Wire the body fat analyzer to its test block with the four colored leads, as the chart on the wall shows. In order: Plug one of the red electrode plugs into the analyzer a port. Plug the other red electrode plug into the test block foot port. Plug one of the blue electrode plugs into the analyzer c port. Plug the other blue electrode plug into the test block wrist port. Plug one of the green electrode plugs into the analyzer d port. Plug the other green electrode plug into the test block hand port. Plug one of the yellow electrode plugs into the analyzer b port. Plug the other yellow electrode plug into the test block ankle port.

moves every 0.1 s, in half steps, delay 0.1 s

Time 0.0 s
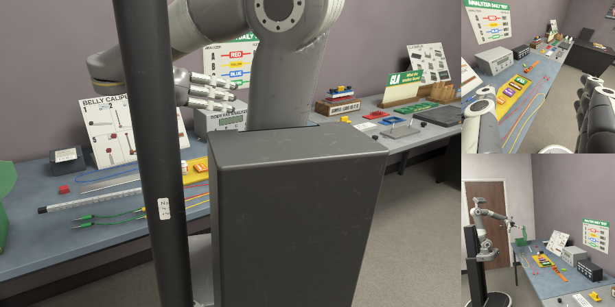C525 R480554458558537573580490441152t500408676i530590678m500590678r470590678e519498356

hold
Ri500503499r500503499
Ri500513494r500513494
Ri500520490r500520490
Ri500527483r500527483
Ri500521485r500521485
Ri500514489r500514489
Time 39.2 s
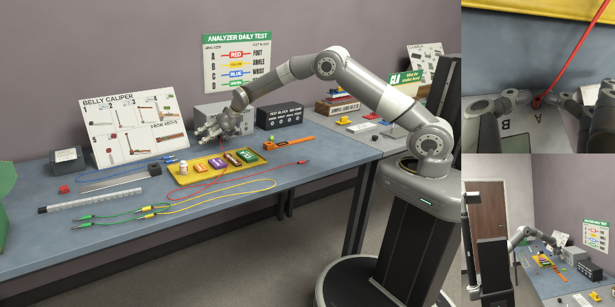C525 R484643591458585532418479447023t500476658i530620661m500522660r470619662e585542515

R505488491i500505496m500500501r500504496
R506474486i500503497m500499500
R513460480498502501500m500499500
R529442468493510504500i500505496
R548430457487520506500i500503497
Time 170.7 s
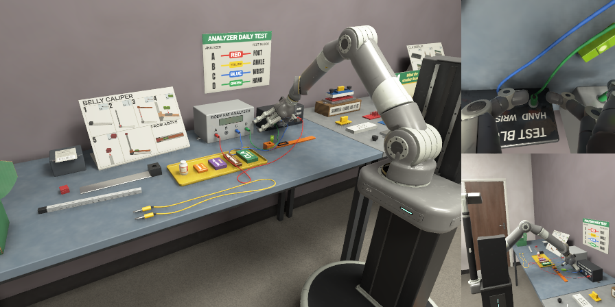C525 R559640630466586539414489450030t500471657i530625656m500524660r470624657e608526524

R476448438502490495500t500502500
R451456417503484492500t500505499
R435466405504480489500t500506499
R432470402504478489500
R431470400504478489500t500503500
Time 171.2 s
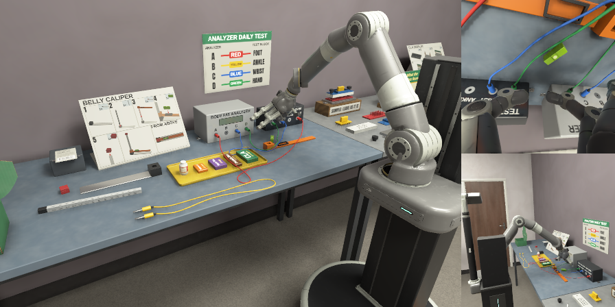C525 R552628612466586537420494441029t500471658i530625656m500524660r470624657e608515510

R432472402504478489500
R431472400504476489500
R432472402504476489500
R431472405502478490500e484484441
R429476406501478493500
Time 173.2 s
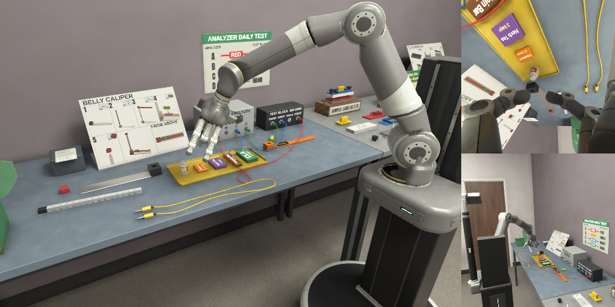C525 R469610507455589509499510400026t500474658i530625656m500524660r470624657e587510474

R431542414485472496500
R432542411483472497500
R433542413484472499500e436560516
R431542414485472501500e436566511
R435540418486474503500e441568511
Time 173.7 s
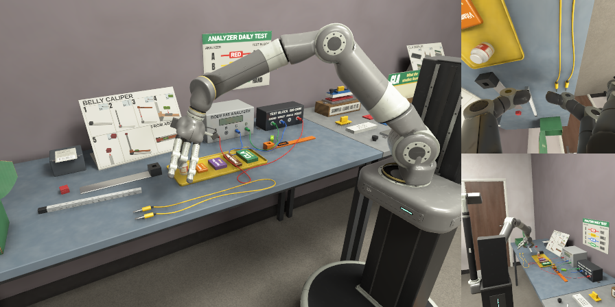C525 R450622481460591485526495403026t500474658i530625656m500524660r470625657e570525478

R443534430487478504500e448564512
R458526447488482503500e461554508
R471518463491488504500
R484510481495494503500
hold
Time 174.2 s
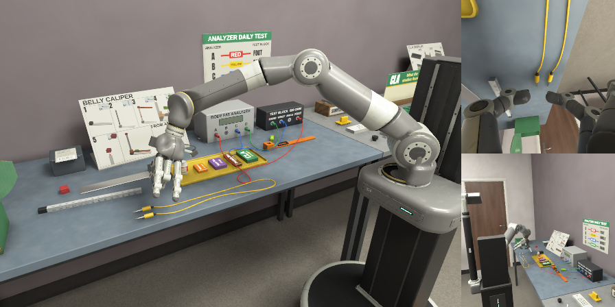C525 R437630463464588468544486411026t500474658i530625656m500524660r470625657e556541480

hold
hold
hold
hold
hold
R493518495
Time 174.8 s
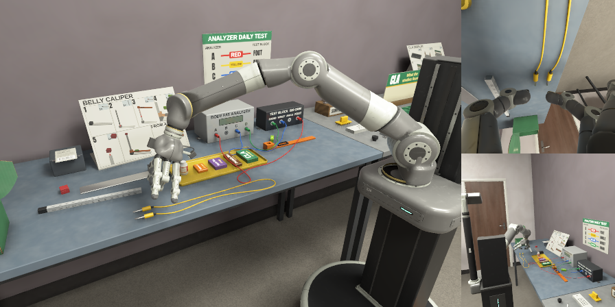C525 R436630463463587467544485412026t500474658i530625656m500524660r470625657e556542480

R487536491
R482554486502502499500
R480558486
R484552486501502502500
R489540492
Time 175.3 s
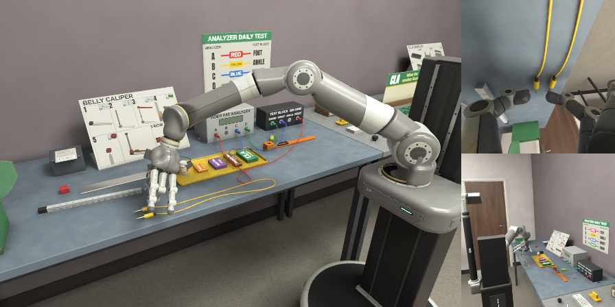C525 R433641460464588468544486411026t500474658i530625656m500524660r470625657e551549479

R496526495
R496518495
R496510497
hold
hold
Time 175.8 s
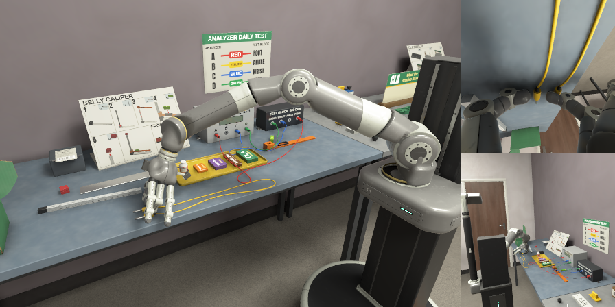C525 R431648458463587468543486411026t500474658i530625656m500524660r470625657e549553478

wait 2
Rt500504500m500495500
hold
Rt500504500m500495500
Rt500504500m500495500
Rm500495500
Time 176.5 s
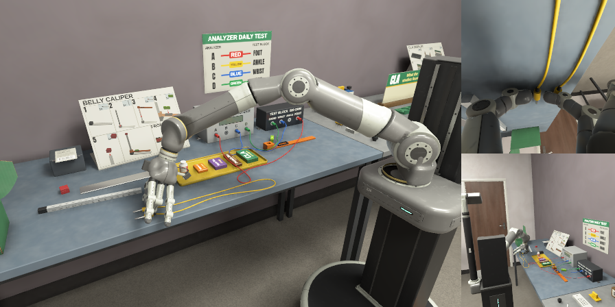C525 R431648459463587468543486411016t500478658i530625656m500518660r470625657e549553478

Rt500504499m500495500
Rt500504499m500495500
Rt500504500m500495500
Rt500504500m500495500
Rt500499500i500500501m500499500
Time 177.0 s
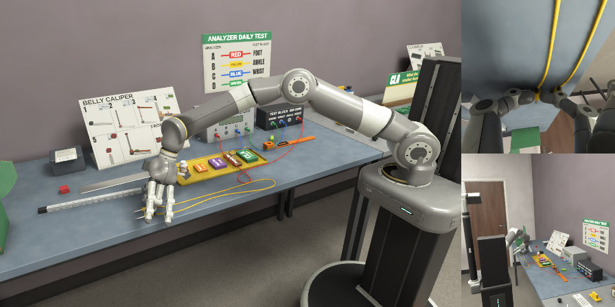C525 R431648459463587468543486411006t500482658i530625656m500512660r470625657e549553478

Rt500504497i500497503m500491495r500497502
Rt500510493i500493506m500483488r500494505
Rt500514491i500493506m500478485r500493506
Ri500492506r500492506
Rt500515491i500492506m500476485r500492506
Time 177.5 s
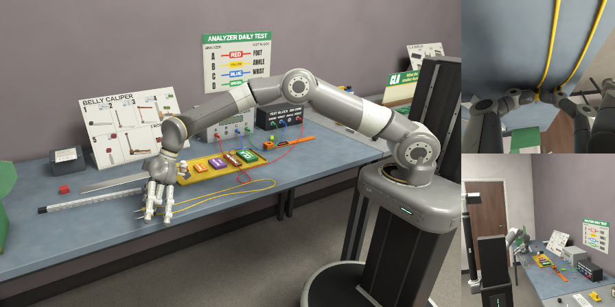C525 R431648459463587468543486411006t500482658i530619662m500512660r470618662e549553478

Ri500492506r500492506
Ri500492505r500492505
Rt500516490i500492505m500477484r500492505
Ri500492505r500492505
R500496500i500492505r500492505
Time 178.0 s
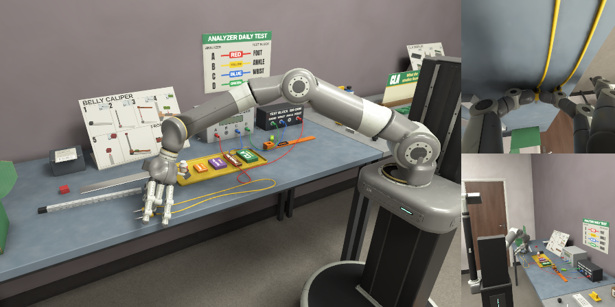C525 R431648459463587468543486411006t500482659i530605671m500511661r470605672e549553478

R500486500i500492504
R500472500
R500458500
R508442507502504499500i500497501
R522424518506510499500
